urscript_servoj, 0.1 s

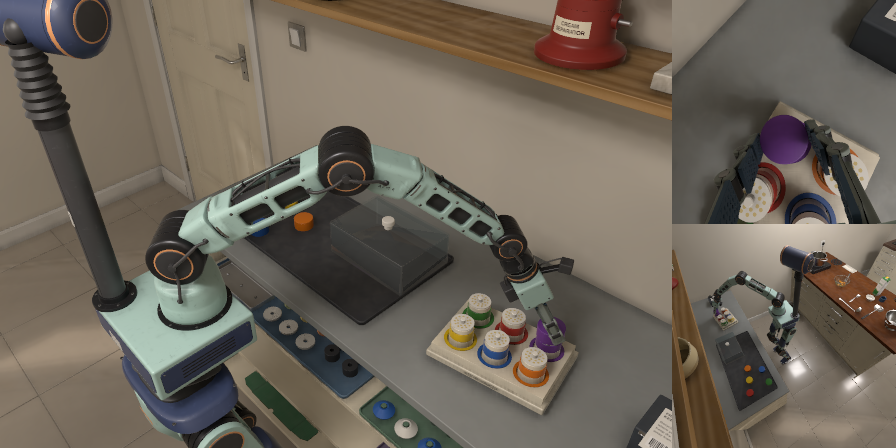R joints 44 55 6 74 -5 24 -1, 597 -470 922, 37 -27 -89, -59 -81 0, 57. Torso joints 412. Base. Camera -310 -869 1865, 52 62 -59, 75 -66 -5
servoj([0.7670, 0.9669, 0.1035, 1.2855, -0.0944, 0.4186, -0.0224])
rq_move(150)
set_torso([0.412])
set_base([0.000, 0.000, 0.0000])

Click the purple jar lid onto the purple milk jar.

servoj([0.7649, 1.0148, 0.1055, 1.2041, -0.0917, 0.5065, -0.0271])
rq_move(168)
set_base([0.000, 0.000, -0.0001])
